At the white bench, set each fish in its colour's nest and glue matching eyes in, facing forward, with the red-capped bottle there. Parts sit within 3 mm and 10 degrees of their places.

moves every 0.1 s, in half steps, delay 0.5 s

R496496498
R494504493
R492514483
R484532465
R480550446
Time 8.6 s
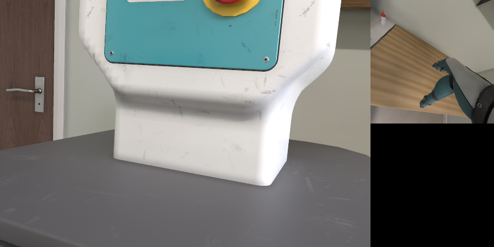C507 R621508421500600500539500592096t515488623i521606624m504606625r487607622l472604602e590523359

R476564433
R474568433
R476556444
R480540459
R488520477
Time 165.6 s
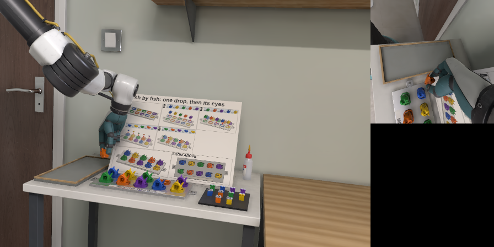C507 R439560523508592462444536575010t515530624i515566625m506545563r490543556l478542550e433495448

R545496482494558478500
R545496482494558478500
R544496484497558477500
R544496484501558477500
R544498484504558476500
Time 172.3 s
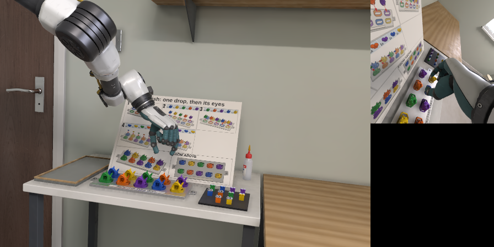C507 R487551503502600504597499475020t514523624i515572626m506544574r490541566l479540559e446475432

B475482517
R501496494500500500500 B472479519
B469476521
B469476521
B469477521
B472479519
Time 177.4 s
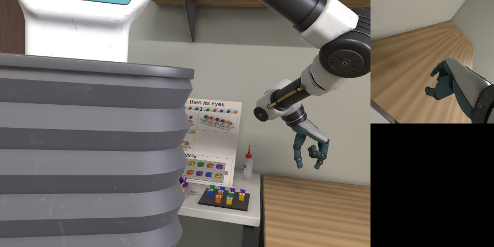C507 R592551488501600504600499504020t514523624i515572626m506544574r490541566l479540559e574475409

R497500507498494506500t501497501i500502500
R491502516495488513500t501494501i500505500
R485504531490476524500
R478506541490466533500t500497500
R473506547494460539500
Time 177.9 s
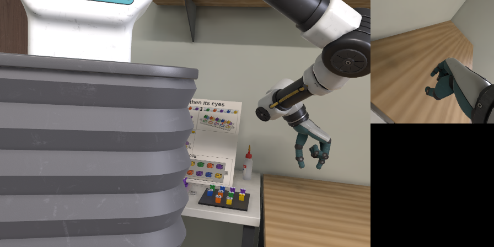C507 R593551488501600504600499504020t514523624i515572626m506544574r490541566l479540559e575475409

R471506548499460543500
R470506550507460544500
R470506550516460544500
R469504548525462539500
R467504547533464536500
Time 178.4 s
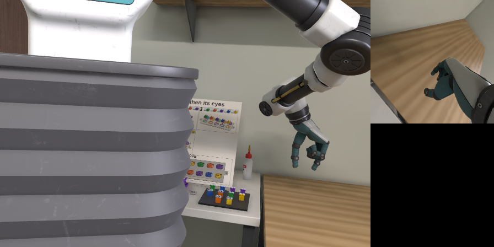C507 R591553492489599499598511516028t515518625i515576626m506544574r490541566l479540559e575473412

R466504544539470532500
R466504544542476529500
R465504546546482524500
R465506546549490518500
R465506546551496513500
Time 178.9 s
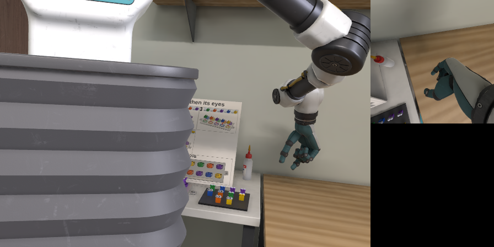C507 R582555506452587494573544553028t515517625i515577626m506544574r490541566l479540559e574474418

R466504544550502510500
R467504542545508506500
R469504541540512502500
R473504532530512500500
R482500521520508500500
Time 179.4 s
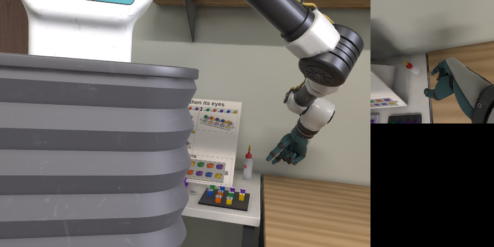C507 R574556518433574510551535579028t515517625i515577626m506544574r490541566l479540559e569481422

R490498509509504499500
hold
hold
R496496498
hold
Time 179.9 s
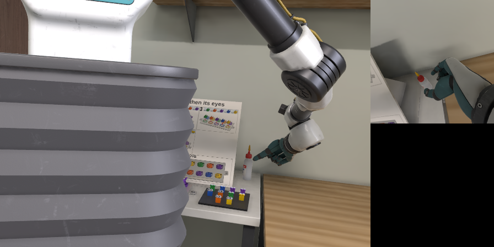C507 R566558531431558542554504584028t515517625i515577626m506544574r490541566l479540559e563489424

R495500502
R491506505
R485514509
R479524513
R477530514
R477530514
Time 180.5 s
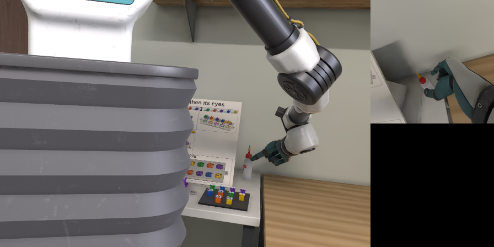C507 R565558532432557546556500583028t515517625i515577626m506544574r490541566l479540559e562490425

R480524511500500500500
R484516506
R490508502
R494500499
hold
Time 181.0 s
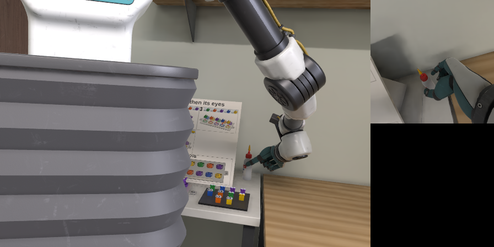C507 R562564535431557546556500583028t515517625i515577626m506544574r490541566l479540559e556493430

hold
Rt500507500i500494500
hold
Ri500494500
Rt500506500i500494500
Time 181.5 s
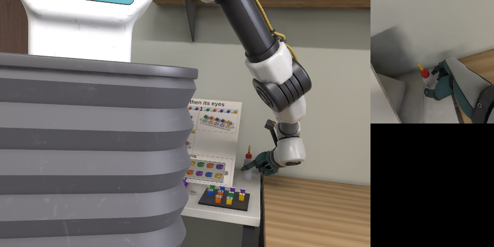C507 R559568537431556546556500583028t515517625i515577626m506544574r490541566l479540559e551495435

Rt500505500i500494500
Rt500505500i500494500
Rt500502499i500497499
Rt500506498i500493498m500500499r500500499
Rt500511497i501490497m500500497r500500497l500500497
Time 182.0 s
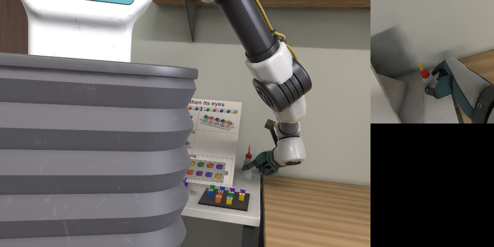C507 R559568537431557546556500583019t515524625i515571626m506544574r490541566l479540559e551495435

hold
Rt501510498m500500497r500500497
Rm500500497r500500497l501501498
Rm500500497l501501498
Rm500500497r500500497l501501498
hold
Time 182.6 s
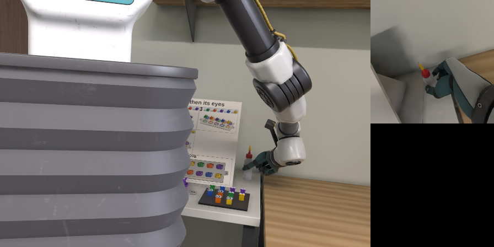C507 R559568537431557546556500583014t515527624i515567625m506544573r490541565l479540559e551495435

Rm500500497r500501497l500500498
hold
R496494498
R494492498m500500497r500501498l500501498
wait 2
Rm500501499r500501499
hold
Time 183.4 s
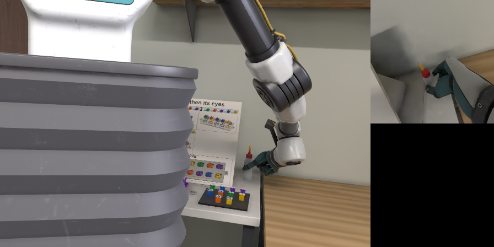C507 R559568537431557546556500583014t515527624i515567625m507544566r490541559l479541553e551495435

hold
R496486498
R495476496500498500500
R494460482503494499500
R493448466503488497500
R487442443502478494500
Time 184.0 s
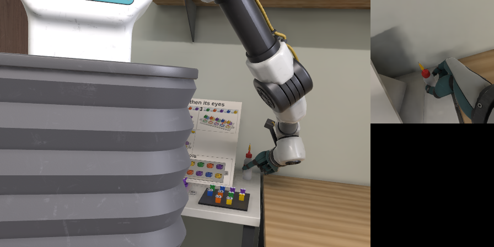C507 R559568537431557546556500583014t515527624i515567625m507545563r490543556l478542551e552495434

R480446424501470494500
R473450415499466493500
R464454415498468495500
R450460424497472501500
R441466440498480506500
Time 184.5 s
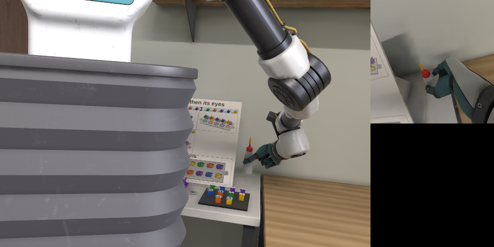C507 R558560532430557542551498586014t515527624i515567625m507545563r490543556l478542551e558493427

R447474462499488508500
R459482478499494508500
R478490491
hold
hold
